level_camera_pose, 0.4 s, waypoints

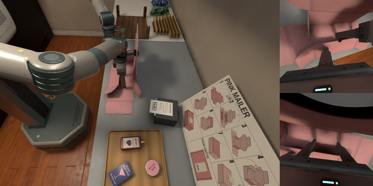R -59 645 555, 6 100 1, 6 0 -100, 90. L -124 619 681, 14 93 -35, 2 -35 -94, 0. Base. Camera 660, 5 81 58, 100 -6 0
R485661389506600501506500400090 L469655420514593465502465406000 B500500500

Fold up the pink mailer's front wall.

R485664389505600500507500400090 L470660421508595469505468405000
